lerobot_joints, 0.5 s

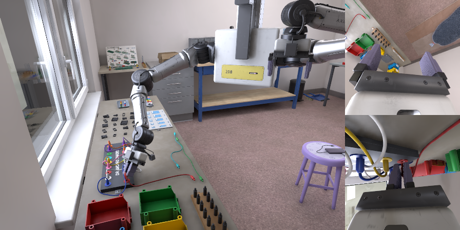R joints 67 42 -106 77 31 -38 81, 642 -328 50, 62 -8 -78, 12 99 0, 10. L joints 107 51 -83 117 109 -103 69, 429 221 482, 0 0 -100, 0 100 0, 94. Torso joints 356. Base. Camera 1225 250 634, -80 -47 -37, -49 87 -4
{"right_j1.pos": 67.0, "right_j2.pos": 42.2, "right_j3.pos": -105.6, "right_j4.pos": 76.5, "right_j5.pos": 30.8, "right_j6.pos": -38.4, "right_j7.pos": 80.9, "right_grip.pos": 10, "left_j1.pos": 106.7, "left_j2.pos": 50.7, "left_j3.pos": -82.7, "left_j4.pos": 116.9, "left_j5.pos": 109.0, "left_j6.pos": -102.8, "left_j7.pos": 69.0, "left_grip.pos": 100, "t1.pos": 356.4, "forward.pos": 0.0, "left.pos": 0.0, "turn_left.pos": 0.0}

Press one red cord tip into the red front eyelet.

{"right_j1.pos": 65.5, "right_j2.pos": 41.7, "right_j3.pos": -105.2, "right_j4.pos": 75.3, "right_j5.pos": 29.5, "right_j6.pos": -37.6, "right_j7.pos": 81.5, "right_grip.pos": 0, "left_j1.pos": 106.7, "left_j2.pos": 50.7, "left_j3.pos": -82.7, "left_j4.pos": 117.0, "left_j5.pos": 109.0, "left_j6.pos": -102.8, "left_j7.pos": 69.1, "left_grip.pos": 100, "t1.pos": 356.3, "forward.pos": -0.1, "left.pos": -0.1, "turn_left.pos": 0.0}
